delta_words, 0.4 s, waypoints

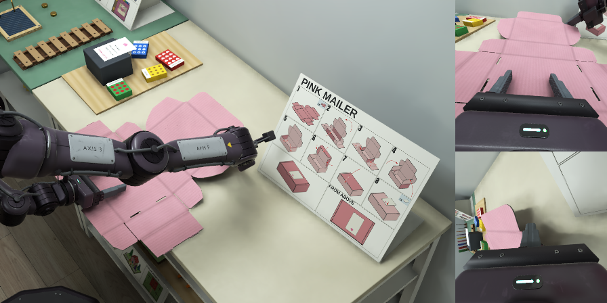R 17 1240 1194, -3 69 73, 48 65 -59, 0. L -319 1274 1111, 74 30 60, 63 0 -77, 80. Base. Camera 2090, 0 73 69, 100 0 0

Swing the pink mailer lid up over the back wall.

R left 36 up 65 near 14 tipnear 4 ccw 9 tipleft 9 open 1 L left 3 down 11 near 1 tipnear 2 tipleft 2 B500500500
